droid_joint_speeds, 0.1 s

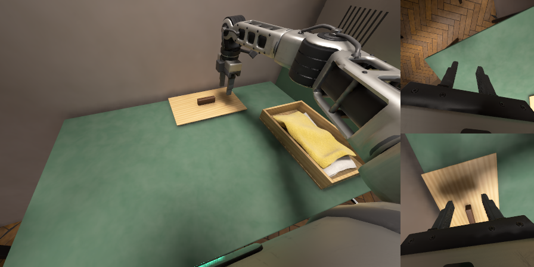R joints 89 26 -90 38 -90 89 -78, 611 -290 80, 0 0 -100, -100 -1 0, 60. L joints 117 87 -99 129 -77 103 -83, 300 340 172, 0 0 -100, 80 -60 0, 40. Torso joints 344. Base. Head -17 49. Camera 115 -24 414, 63 -20 -75, -30 -95 0

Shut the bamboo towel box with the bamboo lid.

[-0.01, -0.24, 0.01, 0.03, 0.00, 0.00, 0.27, 0.45, 0.00, -0.01, 0.00, 0.01, 0.01, 0.00, 0.02, 0.63, 0.000, 0.000, 0.000, 0.00, 0.00, 0.00]
